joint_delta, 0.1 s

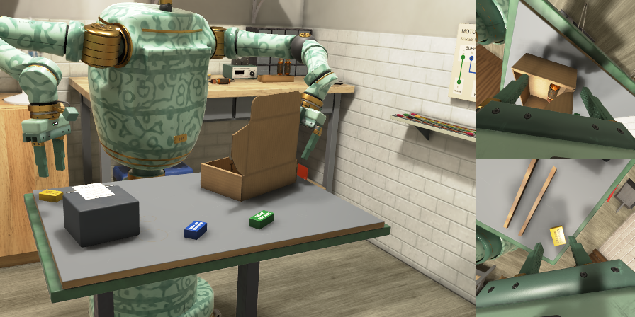R joints 86 128 -97 137 105 -79 12, 204 -486 90, 8 2 -100, 34 -94 1, 51. L joints 101 24 -104 81 139 -75 -25, 524 44 103, -17 -41 -90, 99 -9 -15, 103. Torso joints 277. Base. Camera 1217 -1135 453, -57 77 -27, 80 60 4

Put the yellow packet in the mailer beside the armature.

R501496480498477511506500 L501500500501500500501500 B500500500
